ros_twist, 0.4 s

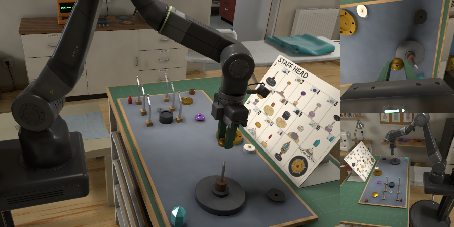R 540 -241 1028, 0 0 -100, 0 -100 0, 34. Base. Camera 146 -908 1539, 28 82 -50, 95 -30 4

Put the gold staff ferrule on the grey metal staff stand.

twist: {linear: {x: -0.052, y: -0.129, z: -0.004}, angular: {x: 0.00, y: 0.00, z: 0.00}}
gripper: {position: 0.000}
cmd_vel: {linear: {x: 0.000, y: 0.000}, angular: {z: 0.000}}
